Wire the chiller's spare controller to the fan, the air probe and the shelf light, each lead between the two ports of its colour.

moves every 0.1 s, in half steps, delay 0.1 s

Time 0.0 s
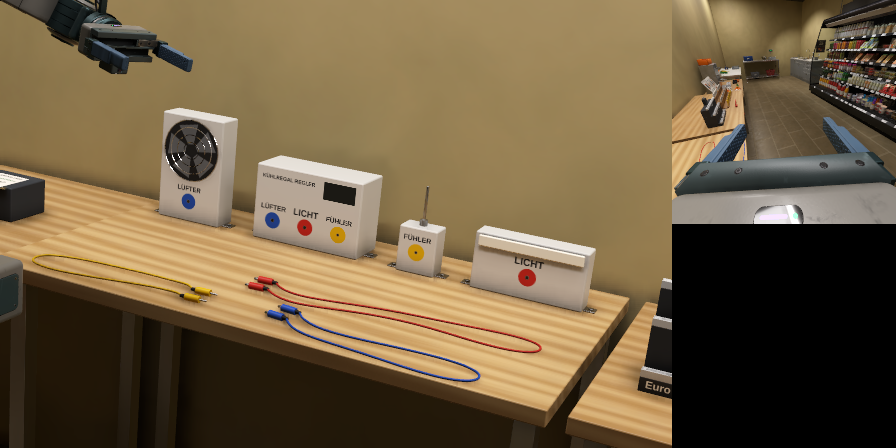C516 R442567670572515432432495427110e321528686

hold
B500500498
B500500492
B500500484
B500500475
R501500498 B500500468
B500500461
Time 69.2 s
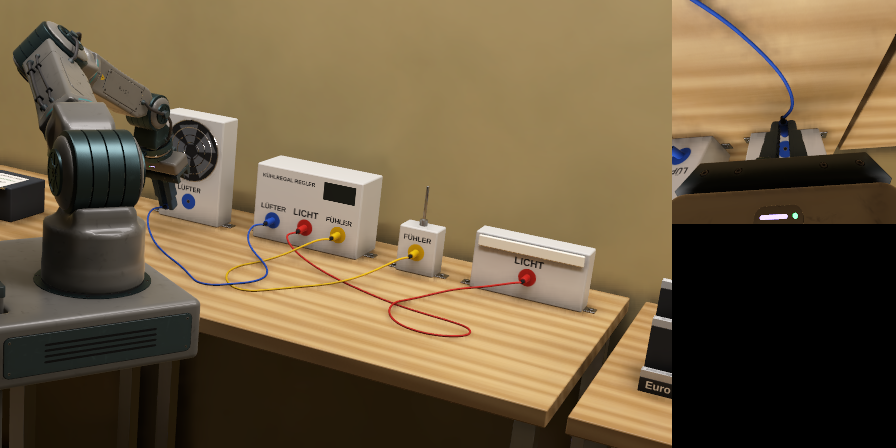C516 R429662815518591538409501541011e390576716

hold
hold
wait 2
R500500500
hold
R503500505
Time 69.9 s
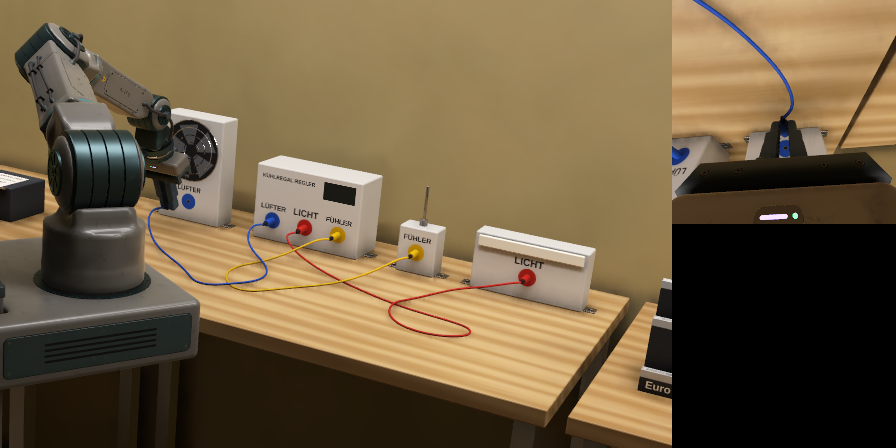C516 R430662815518591539409500542011e390576716

R506500511
R513502520
R516502529
R517502531
R516500529
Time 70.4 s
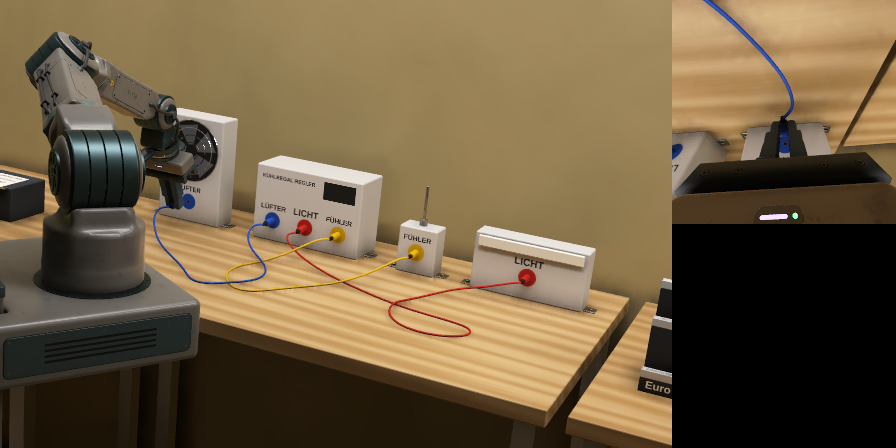C516 R432663821518591538409500542011e394580719

R513500522
R509500520
R509500518
R508502515
R509502520
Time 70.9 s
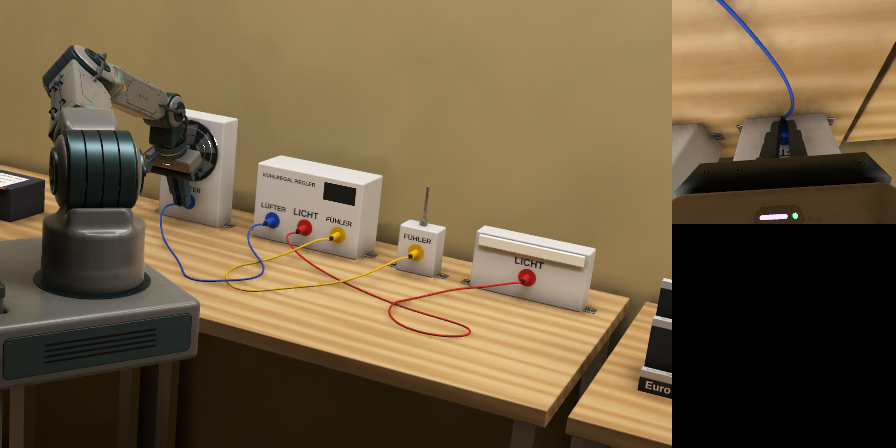C516 R435663826518591538409500542011e400585722

R511502522504500499500
R510502524
R509502520
R509500520
hold
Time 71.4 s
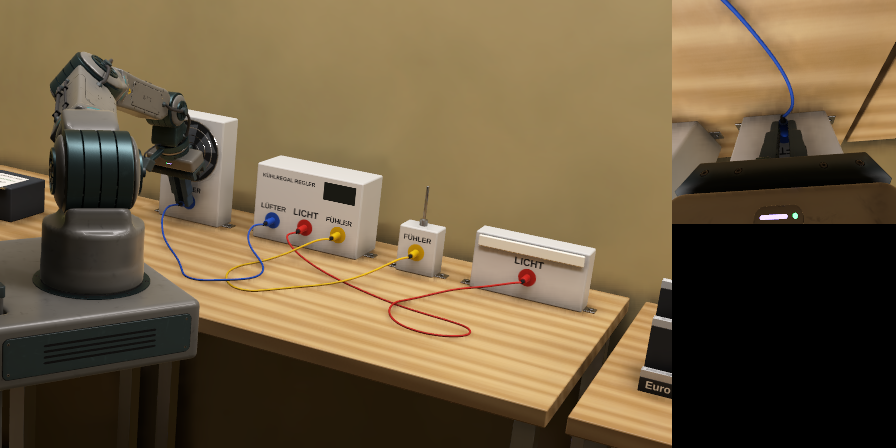C516 R436663827517591537409501542011e404588723

hold
hold
R506502511
R503500507
R502500502504500501500
R498500498502500500500
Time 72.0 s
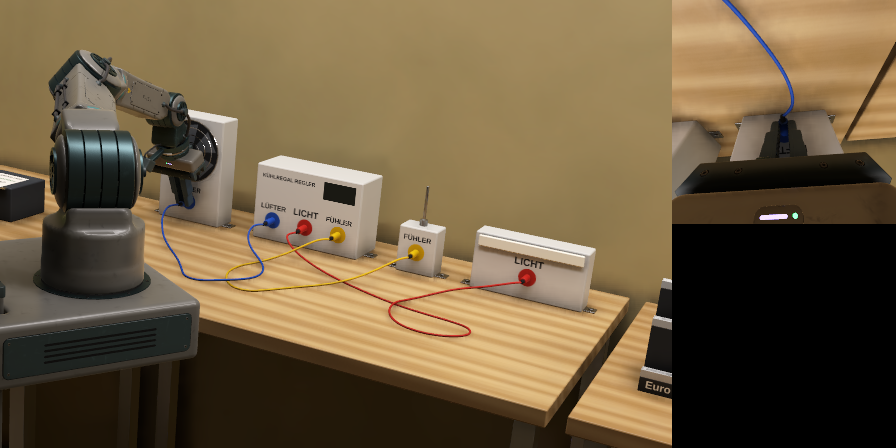C516 R436663827518591538409500542011e403587723

R499500496
R501500496
hold
hold
R501500496498500500521
hold
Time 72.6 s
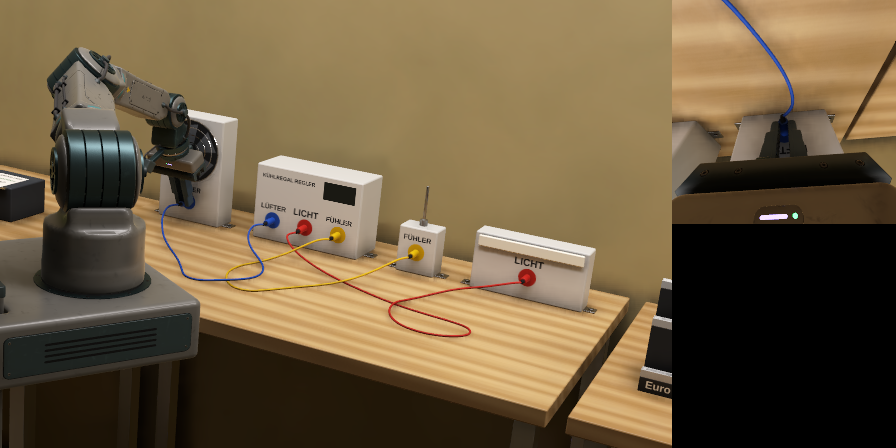C516 R436663827517590539409500542011e402586723

hold
hold
R498496498
R497488495
R494472487
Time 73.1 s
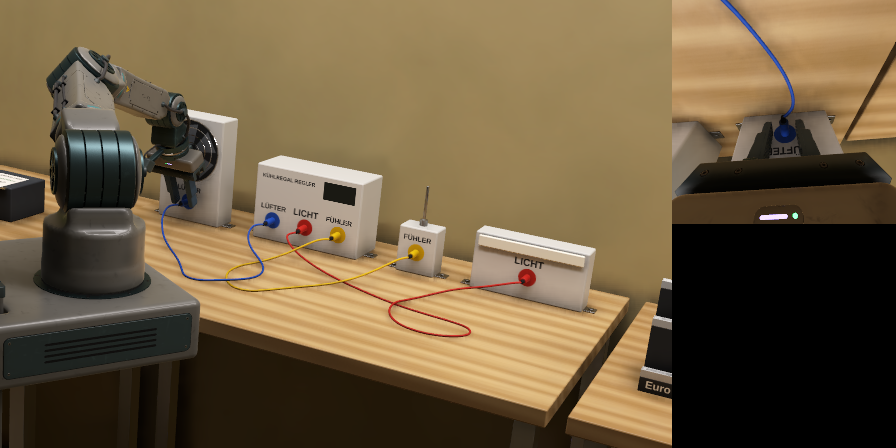C516 R436662827518591538409500542032e402586722

R490454476
R482436461500500500515e456440471
R476424448
R472422437500500500528
R471424431
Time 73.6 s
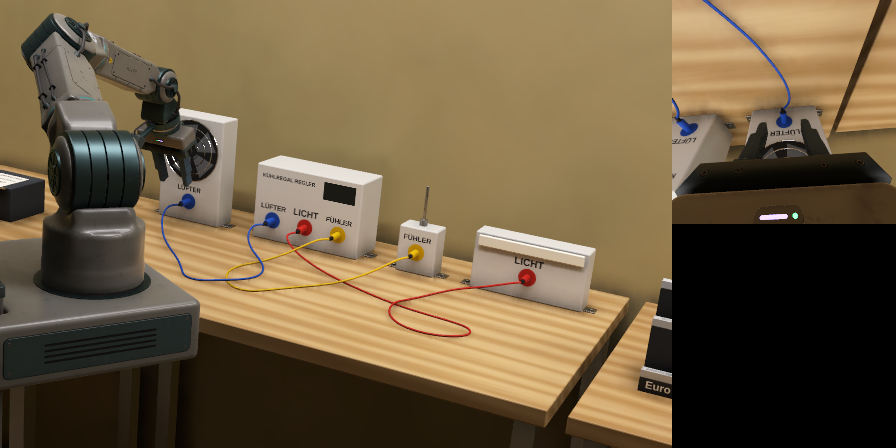C516 R431647817517591539409500541062e393572716

R469436430498500500522
R470448434
R476460446498502500511
R482472459e473472463
R488482474
